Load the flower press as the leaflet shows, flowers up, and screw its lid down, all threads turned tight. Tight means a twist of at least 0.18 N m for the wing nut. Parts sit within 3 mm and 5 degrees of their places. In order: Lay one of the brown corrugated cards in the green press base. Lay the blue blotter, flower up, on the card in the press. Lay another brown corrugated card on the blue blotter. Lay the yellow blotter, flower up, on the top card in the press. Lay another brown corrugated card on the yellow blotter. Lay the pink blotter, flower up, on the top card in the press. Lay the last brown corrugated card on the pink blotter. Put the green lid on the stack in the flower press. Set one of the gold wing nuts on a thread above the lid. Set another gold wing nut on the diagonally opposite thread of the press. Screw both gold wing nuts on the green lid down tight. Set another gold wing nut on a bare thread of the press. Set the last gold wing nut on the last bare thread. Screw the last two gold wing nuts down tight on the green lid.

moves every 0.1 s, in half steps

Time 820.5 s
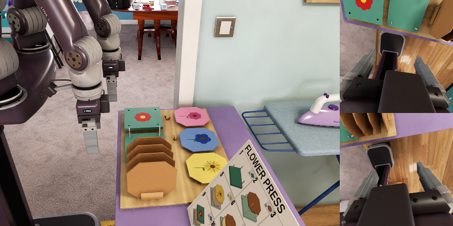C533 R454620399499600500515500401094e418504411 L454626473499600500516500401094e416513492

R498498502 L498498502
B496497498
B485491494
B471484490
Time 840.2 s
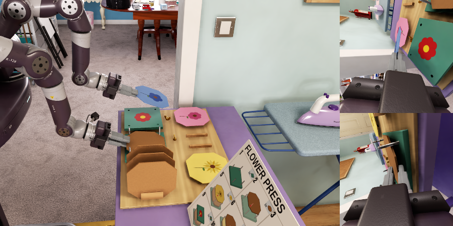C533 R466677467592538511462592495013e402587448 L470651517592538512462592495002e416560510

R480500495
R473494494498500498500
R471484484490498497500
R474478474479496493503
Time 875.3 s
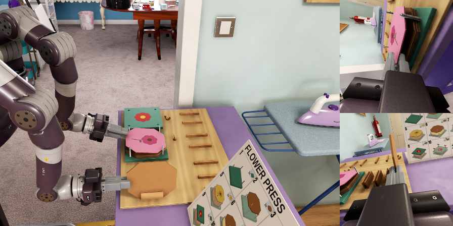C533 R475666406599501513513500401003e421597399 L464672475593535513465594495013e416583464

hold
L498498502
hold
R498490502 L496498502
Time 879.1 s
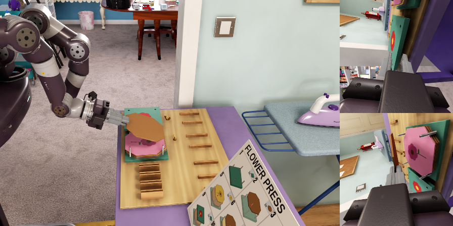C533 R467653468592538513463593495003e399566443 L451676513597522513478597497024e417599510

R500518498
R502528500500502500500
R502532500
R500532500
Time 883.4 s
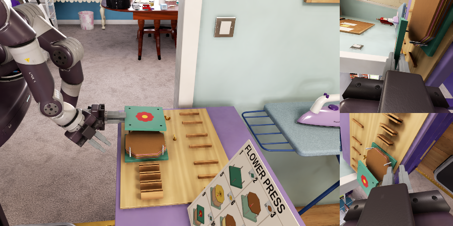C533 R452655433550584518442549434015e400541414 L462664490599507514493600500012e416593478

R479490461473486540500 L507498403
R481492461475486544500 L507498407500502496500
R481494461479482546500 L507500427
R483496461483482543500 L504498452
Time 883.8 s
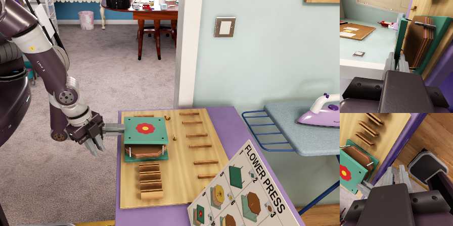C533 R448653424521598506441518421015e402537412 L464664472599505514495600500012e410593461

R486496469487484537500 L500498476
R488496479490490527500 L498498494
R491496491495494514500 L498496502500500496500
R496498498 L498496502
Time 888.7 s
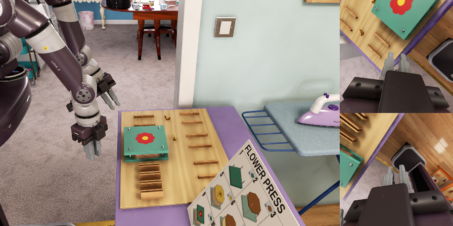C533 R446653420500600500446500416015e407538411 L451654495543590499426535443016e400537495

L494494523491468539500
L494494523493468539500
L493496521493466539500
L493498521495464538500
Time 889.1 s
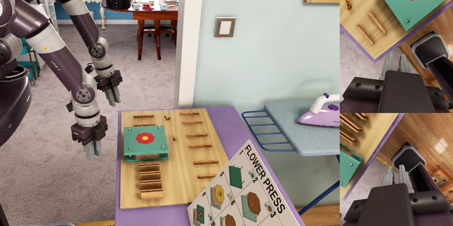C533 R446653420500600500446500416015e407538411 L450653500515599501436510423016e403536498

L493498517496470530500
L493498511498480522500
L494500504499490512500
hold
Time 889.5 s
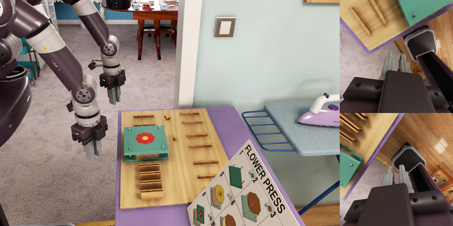C533 R446653420500600500446500416015e407538411 L449653502500600500447500416016e407539499

hold
L498498500
B501500501
B507499510
B519497527
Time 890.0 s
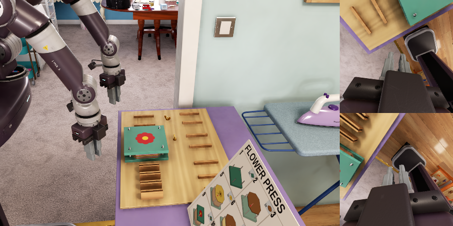C533 R447653421500600500447500415015e409538412 L449653503501600500447501415016e408539500

B531495545
B538494555
B540494558
B537494553
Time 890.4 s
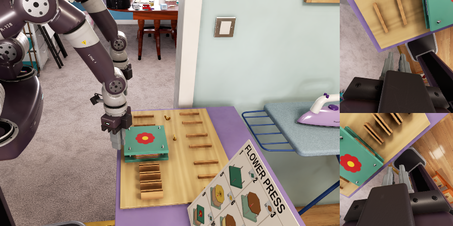C533 R466653436500600500461500408015e429538422 L456653518500600500461501408016e415539508

B528495542
B516497524
hold
R490496497
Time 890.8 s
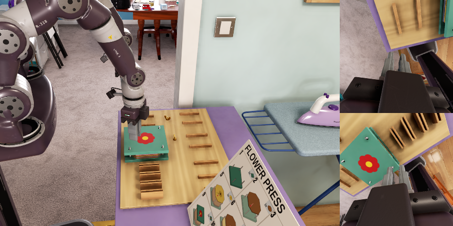C533 R475653446500600500469500405015e438537428 L457653526500600500468500405016e417538513

hold
hold
hold
hold
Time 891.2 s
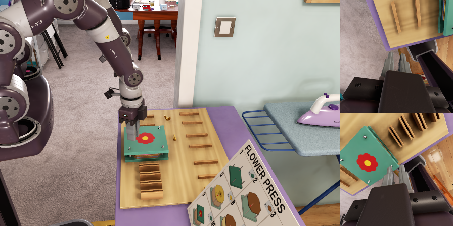C533 R474653445500600500468500405015e439538428 L457653526500600500468500405016e418539513

hold
hold
hold
hold
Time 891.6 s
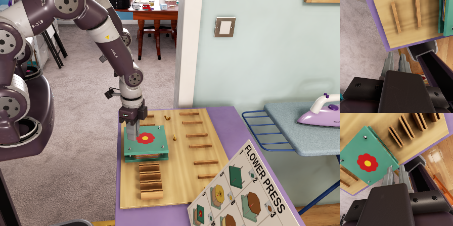C533 R474653445500600500468500405015e438538428 L457653526501600500468501405016e417539513

R515498491500488500500 L513498489500506500500
R535498481500474498500 L530498476500514500500
R558496466498456498500 L549496458502522498500
R575496454498442498500 L564494443502530498500
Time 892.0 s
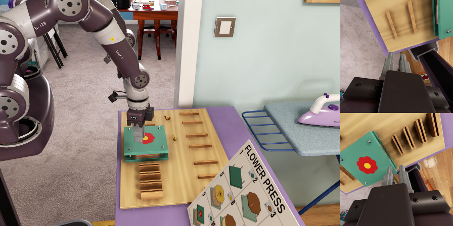C533 R481653442500600500487500401015e442539426 L463653521501600501459501409016e421541510

R585494452498436496500 L574492436500534498500
R587494450498434496500 L576494436500534498500
R589494449498432496500 L578494436500534496500
R587494452498432496500 L576494438500534496500
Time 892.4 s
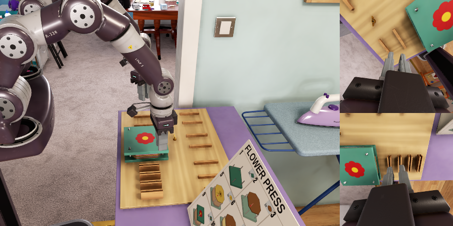C533 R500652431501600500535500406015e452544420 L480652508502600501438502422016e428546503

R589492451498432496500 L576494436500536496500
R587494452498432494500 L576494436502536496500
R585498452496432494500 L574498438502534496500
R581504456496432496500 L570504443500534496500
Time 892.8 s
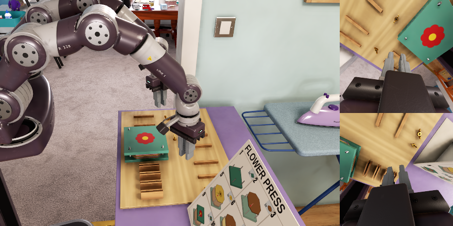C533 R519651421503600501577498436015e462552415 L497651494504600502419504441016e436556495

R566528465496432496500 L557528454500536498500
R548552474496430494500 L544552465502538498500
R535572481496428494500 L532574474502538496500
R525578488496432494500 L523582482502536496500
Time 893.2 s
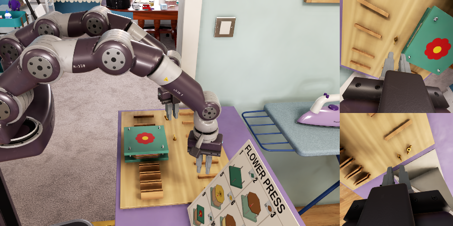C533 R531660415505600501597496477015e470566411 L507659487505600502408505462016e443571490

R515566491498448496500 L515568489500528496500
R510546495498464496500 L510546493500520496500
R504520498498480496500 L502522498
L498506500500504498500
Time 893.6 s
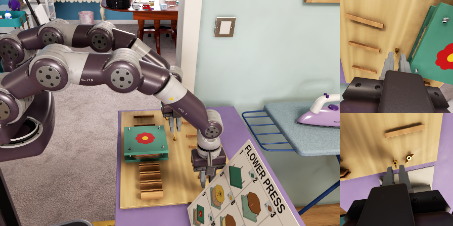C533 R534673413506600501599494513015e474575411 L510672484506600501402507480016e446581489

hold
hold
R498510502500502500500 L496510504
R498522504500504500500 L497524508
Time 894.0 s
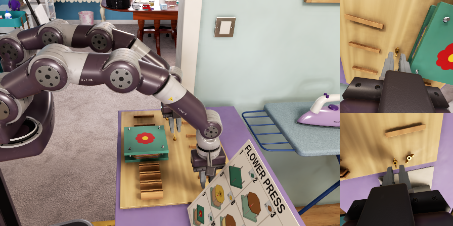C533 R534674413507600501599493513015e474575411 L510673484507600501402507481016e446582489

R498528504500504498500 L497530510
R496528502500504498500 L497530508
R496520502 L496526504
R496514500 L496516502
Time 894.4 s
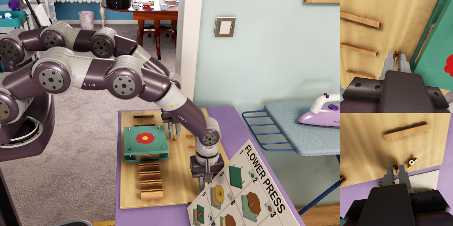C533 R534680413507600501599493510015e475580411 L510680485507600501402507481016e447587490

hold
hold
hold
R496498502500500500484 L496498500500500500484
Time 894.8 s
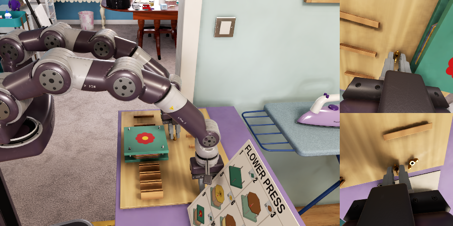C533 R534681413507600501599493510015e475580411 L510681485507600501402507481016e447588490

hold
hold
L498498502
hold
hold
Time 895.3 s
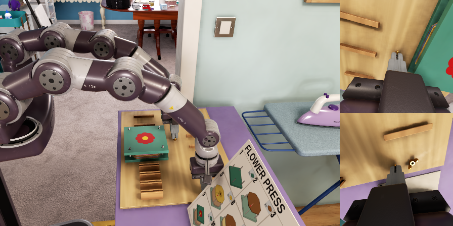C533 R534681413507600501599493510002e475580411 L510681486507600501402507481002e447588490

hold
R498480500 L498482500
R496460502 L496462500500498500500
R485438509500498500500 L488436503500494500500
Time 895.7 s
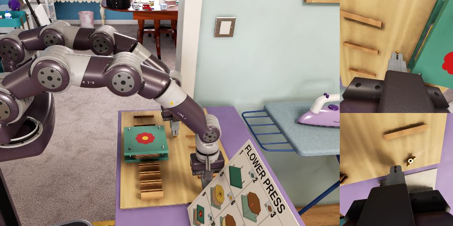C533 R534676413507600501599493510002e474577411 L510676485507600501402507480002e446585490

R467428518500494502500 L476420506498488502500
R446432532498490502500 L460422507496480506500
R431448543498488504500 L447442510497472508500
R419470550498486504500 L441476512499472508500
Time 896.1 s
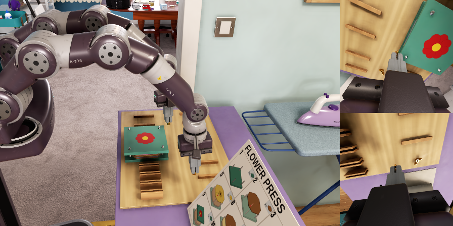C533 R522663420506600500598494518002e467562414 L502662487504600500407504464002e442568491

R416484552500486504500 L447504512498474506500
R412494555500488504500 L461518509498480504500
R410496555500488504500 L474516504498488504500
R412496555500488504500 L486506503
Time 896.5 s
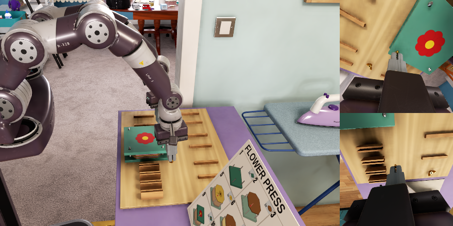C533 R504662432505600501596495527002e458552421 L495665488500600499412500453002e440564492

R412496555500488504500
R410498555500488504500
R410498555500488504500
R410498555500488504500
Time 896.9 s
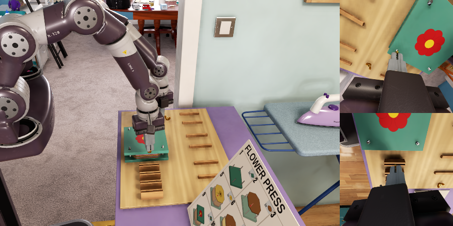C533 R485662443503600500594497535002e449546427 L494665488500600499412500453002e440564492

R416500552500488504500
R427508545500488504500
R441514536500490504500
R458514525500492502500
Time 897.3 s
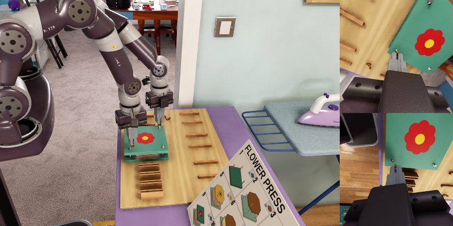C533 R471664452501600500591500542002e442544434 L494665488500600499412500453002e440564492

R473510516500494502500
R484506507
hold
R498498500
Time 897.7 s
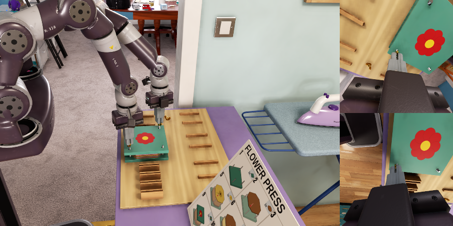C533 R469665453500600500590500544002e442545436 L494665488500600499412500453002e440564492

hold
hold
R498504500 L498500500
R500508502 L498504498
R500510502 L498504498
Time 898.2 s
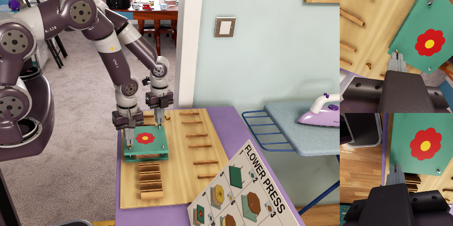C533 R469666453500600500590500544002e442546436 L494666488500600499412500453002e440565492

R498508500 L498506500
R498506500 L498506500
R498510500 L498508500
R498498500 L498498500
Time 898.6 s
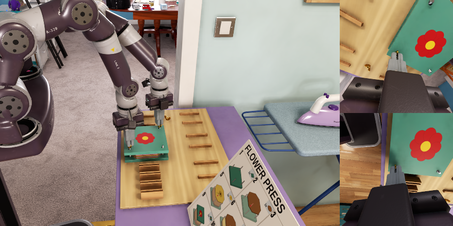C533 R469667453500600500590500544002e443547437 L494667488500600499412500453002e440566492

hold
hold
L498496500
hold
